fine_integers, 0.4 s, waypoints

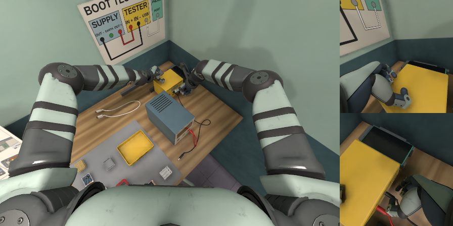R 609 -27 850, -12 76 -64, 48 -52 -71, 12, tips 14 22 90, 14 57 92, 5 37 62, -8 34 55. L 681 55 898, 20 -58 -79, -97 -23 -8, 23, tips 18 -12 90, 14 -58 91, 5 -37 62, -9 -34 55. Base. Head 1 60. Camera 121 2 1470, 50 1 -87, 2 -100 0
60924,-2683,85007,-21801,-6245,-1313,1208,1396,2200,9049,1430,5653,9162,490,3684,6213,-811,3363,5501,68134,5508,89841,20815,-16999,7816,2328,1812,-1159,9045,1424,-5835,9121,531,-3659,6212,-874,-3363,5545,0,0,0,239,10466

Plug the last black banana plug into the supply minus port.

60160,-5017,86096,-21797,-6241,-1300,1239,1401,2105,9033,1426,5615,9158,481,3714,6162,-811,3349,5462,67985,5529,89164,20866,-17057,7746,2407,1404,-1028,9037,1424,-5846,9122,530,-3674,6200,-874,-3363,5556,2,2,4,232,10449
